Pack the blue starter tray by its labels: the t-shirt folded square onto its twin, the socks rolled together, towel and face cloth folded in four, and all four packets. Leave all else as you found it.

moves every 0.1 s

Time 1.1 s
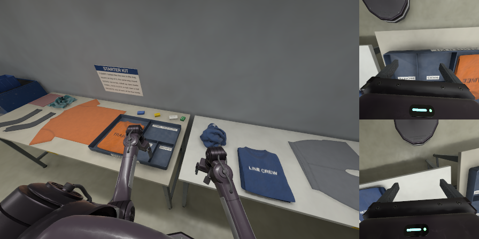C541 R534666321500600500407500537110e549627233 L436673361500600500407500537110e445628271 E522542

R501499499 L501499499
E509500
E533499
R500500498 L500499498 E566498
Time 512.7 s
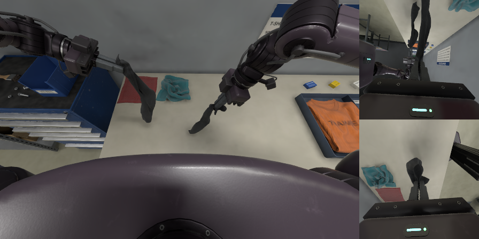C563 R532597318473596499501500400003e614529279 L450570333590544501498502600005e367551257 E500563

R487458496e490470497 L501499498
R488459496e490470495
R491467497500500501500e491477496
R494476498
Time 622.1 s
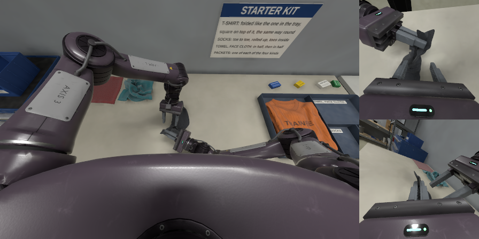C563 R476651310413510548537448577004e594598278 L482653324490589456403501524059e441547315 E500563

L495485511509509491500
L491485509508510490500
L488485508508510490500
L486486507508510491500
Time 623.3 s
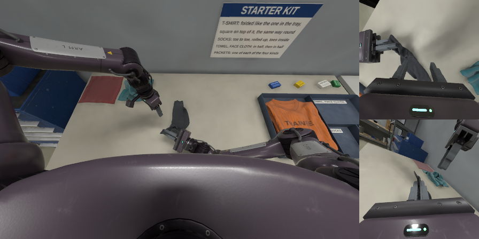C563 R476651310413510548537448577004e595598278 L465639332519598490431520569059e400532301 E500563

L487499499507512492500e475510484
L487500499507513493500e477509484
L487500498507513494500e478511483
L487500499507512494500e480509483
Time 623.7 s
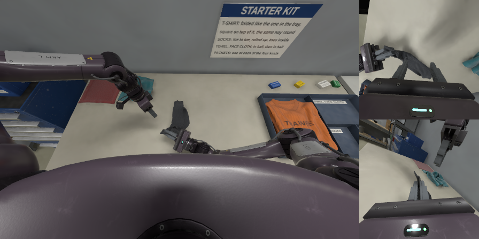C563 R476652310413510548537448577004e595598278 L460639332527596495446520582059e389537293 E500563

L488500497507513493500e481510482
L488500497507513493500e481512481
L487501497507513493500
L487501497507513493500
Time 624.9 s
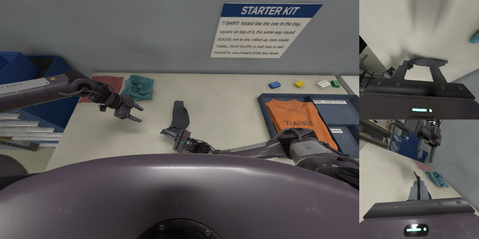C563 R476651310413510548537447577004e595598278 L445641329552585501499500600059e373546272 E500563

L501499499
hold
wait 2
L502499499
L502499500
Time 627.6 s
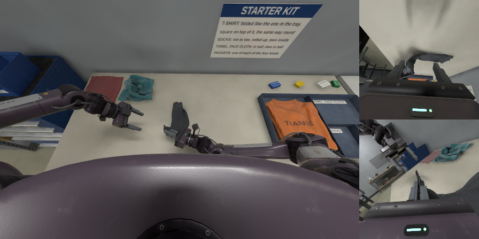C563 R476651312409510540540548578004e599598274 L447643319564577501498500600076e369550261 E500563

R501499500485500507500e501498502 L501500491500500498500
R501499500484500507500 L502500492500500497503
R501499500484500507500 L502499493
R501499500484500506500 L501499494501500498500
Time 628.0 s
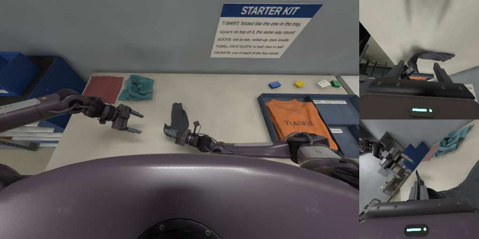C563 R476651312408510537534569564004e600597274 L447643316567575501498500600079e368550259 E500563

R501499501484500506500 L501499496501500498500
R501499500484501507500
R502500500484501506500 L501500499
R502499500484500506500
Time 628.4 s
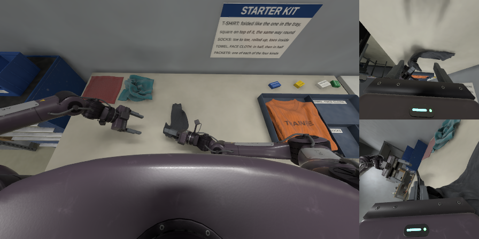C563 R477651313407511535527585545004e600598272 L447643315568573501498500600079e368551258 E500563

R501499500484500506500
R501499501484500506500
R501499500483500506500
R501499500483500506500
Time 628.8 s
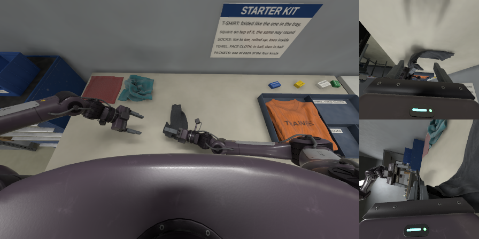C563 R477651314406511533520595525004e601598271 L447643315568573501498500600079e368551258 E500563

R501499500484500506500
R501499501484501506500
R501499500483500506500
R501499500483500506500
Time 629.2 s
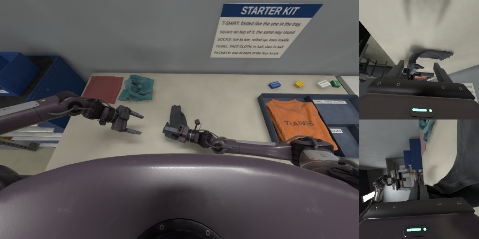C563 R477650314405510530510599497004e601598270 L447643315568573501498500600079e368551258 E500563

R501499500484500505500
R501499500484500505500
R501499500483500505500e500500502
R501499500483501505500
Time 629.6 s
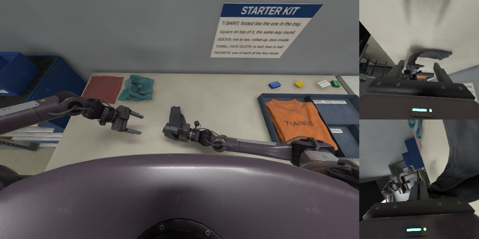C563 R477651314405511528503597475004e601598270 L447643315568573501498500600079e368551257 E500563

R501498500484501505500
R501499500484500505500
R501499500483500505500
R501499501483500505500 L501499499
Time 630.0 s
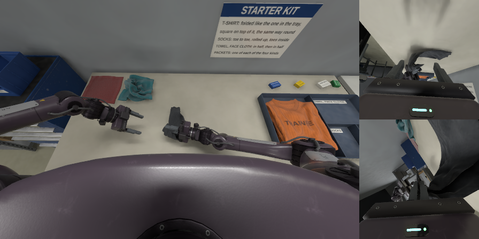C563 R477650315404510526495585448004e601599269 L447643315568573501498500600079e368551257 E500563

R501499500483500505500
R501499500484500504500
R501499499487500503500
R501499500491500503500
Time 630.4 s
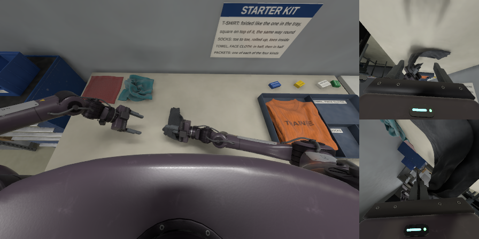C563 R477650315403510523491571430004e601599268 L447642315568573501498500600079e368551257 E500563

R501500500495500502500
hold
hold
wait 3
R502498498
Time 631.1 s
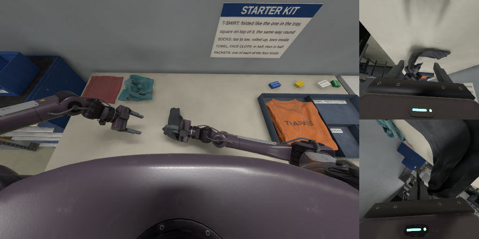C563 R477650316403510523490567427004e601599268 L447642315568573501498500600079e368551257 E500563

hold
hold
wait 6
R501499499496501501500
R502499500492502501500
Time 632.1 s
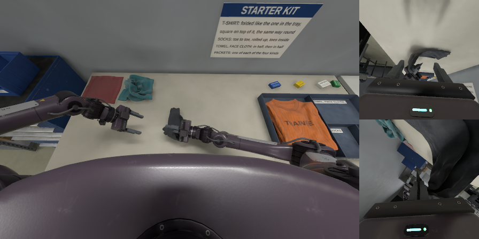C563 R477650316403510523489566425004e601599268 L447643315568573501498500600079e368551257 E500563

R502500500487503502500
R502500500484503503500
R502500499483504503500
R503499500483504503500e501499498
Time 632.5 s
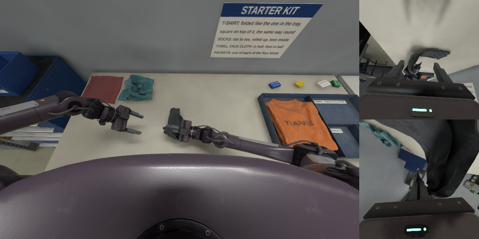C563 R478650316404512525483547413004e602600266 L447643315568573501498500600079e368551257 E500563

R503500499483504503500
R503500500483504503500
R502500500483504504500
R502499500483504504500
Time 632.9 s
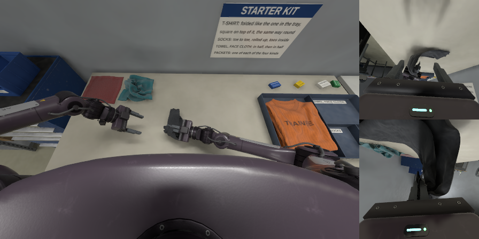C563 R479650316405515528476522406004e602600264 L447643315568573501498500600079e368551258 E500563

R502499499483505504500
R502500500483505504500
R502500500483504504500
R502500500484504504500
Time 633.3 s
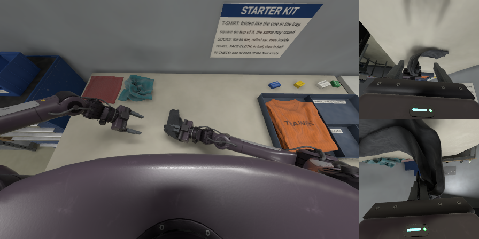C563 R479650317406517530469496405004e602601261 L447643315568573501498500600079e368551258 E500563

R502500499484505504500
R502499500483505504500
R503499500483505504500
R503500500484505505500
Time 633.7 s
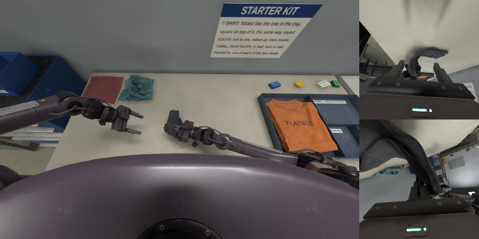C563 R480650317407519532463473411004e603602259 L447643315568573501498500600079e368551258 E500563

R502500500484505505500
R502500500484505505500
R502499500484506505500e500500498
R502500499483506505500
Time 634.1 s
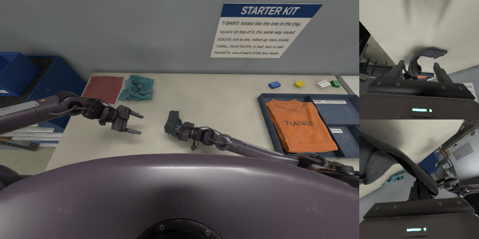C563 R480651317409521535459447426004e603602257 L447643315568573501498500600079e368551258 E500563

R502500500484506505500
R502500500484505505500
R503499500484505505500
R503499499484506505500
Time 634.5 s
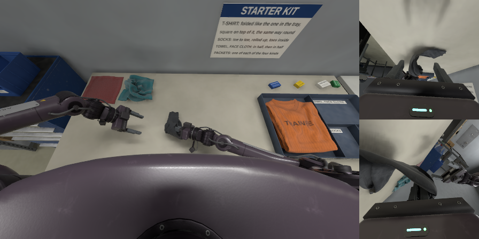C563 R481651318410523537458428445004e603603255 L447643315568573501498500600079e368551258 E500563

R502500499484506505500
R502500500484506505500
R502499500484506506500
R502500500485506506500
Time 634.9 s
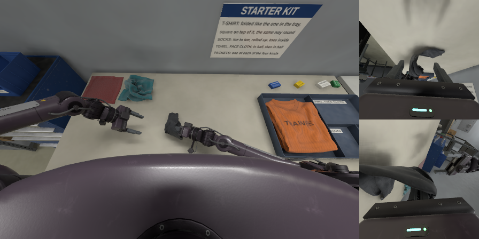C563 R482651318412526539461414468004e602604252 L447643315568573501498500600079e368551258 E500563

R502500499488505504500
R502499500491504503500
hold
R501500499
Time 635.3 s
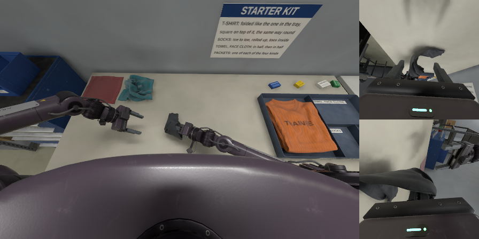C563 R482651318413527541463409483004e602605250 L447643315568573501498500600079e368551258 E500563

R501500499500500500500
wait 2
R501499499499500500500
R501499499496501502500
R501500499493502504500
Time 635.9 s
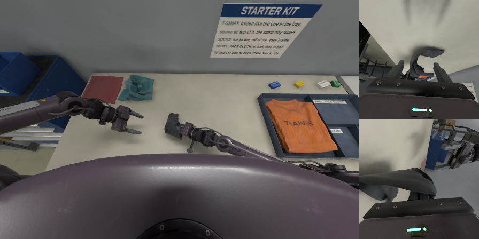C563 R482651318413528540464408486004e602605250 L447643315568573501498500600079e368551258 E500563

R501501498489503505500
R501501498486504506500
R501501498484505507500
R502502499484505508500e499502499
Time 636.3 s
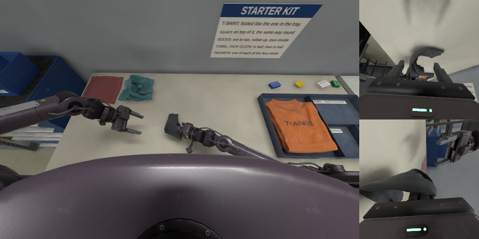C563 R482652318413528540471404503004e601606248 L447643315568573501498500600079e368551258 E500563

R502502499484505508500
R502501499484505507500
R501501498484505507500
R501501498485504508500
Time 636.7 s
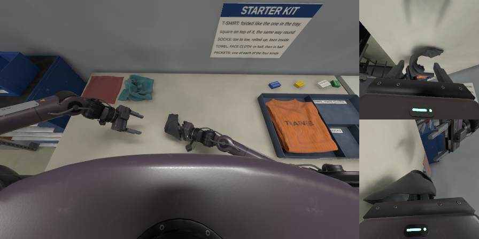C563 R483653318413528540484406532004e600606247 L447643315568573501498500600079e368551258 E500563

R502502498485504508500
R502501498484505507500
R501501498484505507500
R501501499484505508500
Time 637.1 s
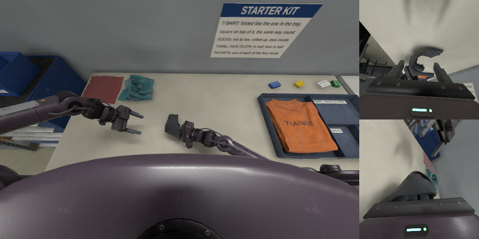C563 R483654317412528539497416554004e599607245 L447643315568573501498500600079e368551258 E500563

R501501498484504508500
R502501498484504507500
R502502498484504507500
R502502499485505507500
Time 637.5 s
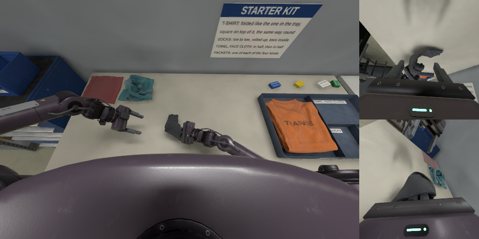C563 R483654317412528538510432572004e598608243 L447643315568573501498500600079e368551258 E500563

R501504498484505507500e497502499
R501506498484505507500e496503499
R501508499484504507500e491506494
R500511498484504507500e486509489
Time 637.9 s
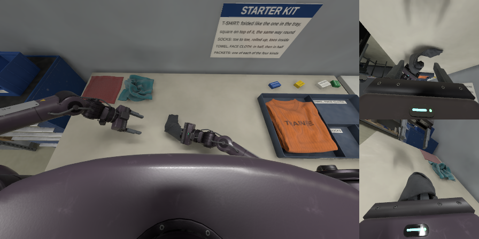C563 R484657317412528538522453586004e596610241 L447643315568573501498500600079e368551258 E500563

R500512498484505507500e484510488
R501512498484505507500e477513482
R501511498484504506500e467515476
R501511498484505506500e460515476
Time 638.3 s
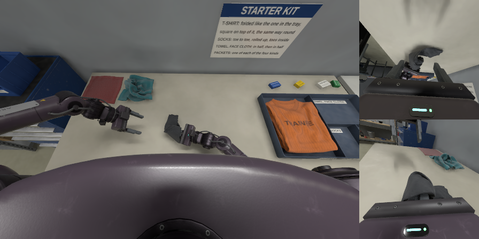C563 R483663316411528537531478592004e585616233 L447643315568573501498500600079e368551258 E500563

R501511498484505507500e458513479
R501511498485504507500e457511484
R501508499487503505500e464508490
R500505499491503504500e474505495
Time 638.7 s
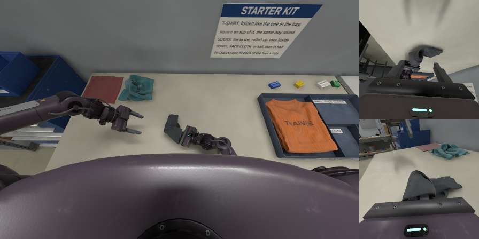C563 R484667316411528537538500593004e568620225 L447643315568573501498500600079e368551258 E500563

R501503498495501502500e486502498
hold
R501499500500500500500
hold
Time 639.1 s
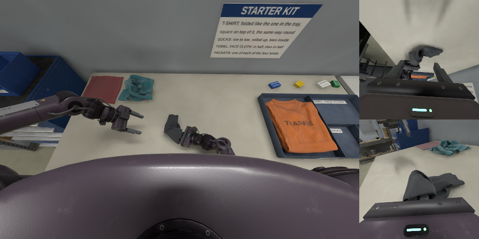C563 R484668316411528536539507592004e565621224 L447643315568573501498500600079e368551258 E500563

hold
hold
hold
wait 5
L506500506500500502497
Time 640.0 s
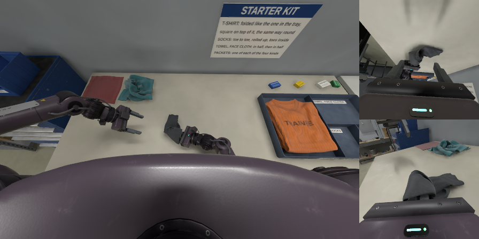C563 R484668316411528536539506592004e565621224 L447643315568573501498500600079e368551258 E500563

L512501514500500505490
L519503523500500508500
L523505528500500511482
R501499499 L525507529500500512500e523496550
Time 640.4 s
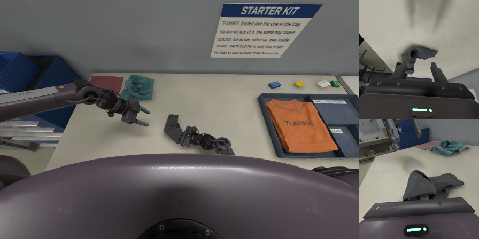C563 R484668316411528536539506592004e565621224 L456645327558582501499500600061e373550272 E500563

L525509527500500512490e528497548
L524511524500500511500e531498544
L524512522500500511495
L525513520500500511500
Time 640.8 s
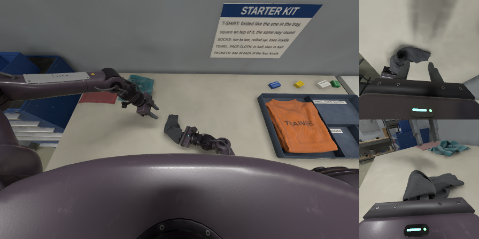C563 R484668316411528536539506592004e564621224 L466650338543590500499500600049e386550291 E500563

L527515518498500511496
L529518517497501510500
L529521516496501510497
L526524513496501510500
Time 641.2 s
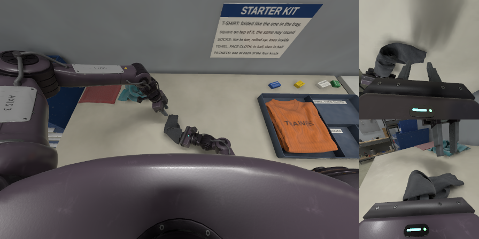C563 R483668316411528536539506592004e564621224 L478659345528596494500506600042e406553306 E500563

L523527509496501509500
L517530504497500506500
L511531501499500504500
L504527500
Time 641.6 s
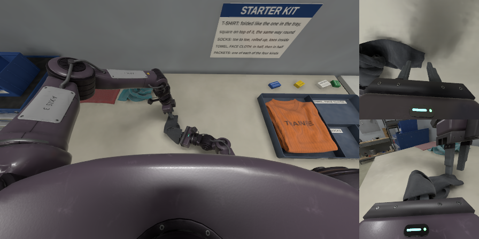C563 R483668315411528536539506592004e564621223 L484673347520597490500510599042e424561312 E500563

L501521499e514510501
L500511499e508505501
hold
L500499499
hold
